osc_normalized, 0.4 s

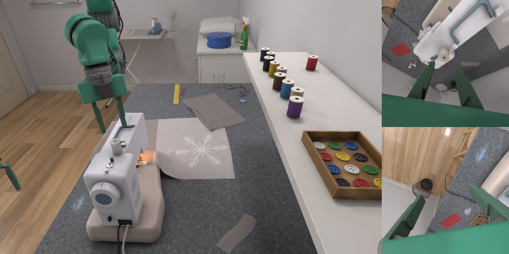R 228 -238 223, 0 0 -100, 0 100 0, 104. L 360 97 375, 26 -3 -97, 12 99 0, 46. Base. Camera 936 -47 738, -69 47 -55, 58 81 -3

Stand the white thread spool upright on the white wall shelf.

[0.000, 0.000, 0.000, 0.000, 0.000, 0.000, -1.00, 0.015, -0.038, -0.219, 0.001, 0.000, -0.014, 0.11, 0.000, 0.000, 0.000]
